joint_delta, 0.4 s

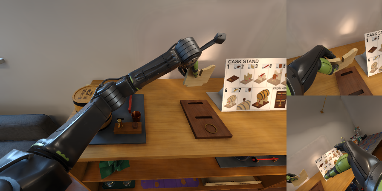R joints 12 42 82 121 88 -89 47, 283 -500 342, 78 60 -16, 61 -68 42, 96, tips 15 -12 123, 21 106 124, 4 106 125, -13 107 122, -28 104 102. L joints 83 6 -57 78 33 -84 87, 640 -56 239, 31 -46 -84, -92 -37 -13, 9, tips 15 -34 124, 21 -58 126, 5 -57 125, -12 -54 122, -28 -54 109. Torso joints 346. Base. Head 18 38. Camera 103 24 487, 74 25 -62, 32 -95 0

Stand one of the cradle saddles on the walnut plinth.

R500499500501500500500500 L411483430474404665517491t498478491i499514495m500505498r500503499l500500500 E500500
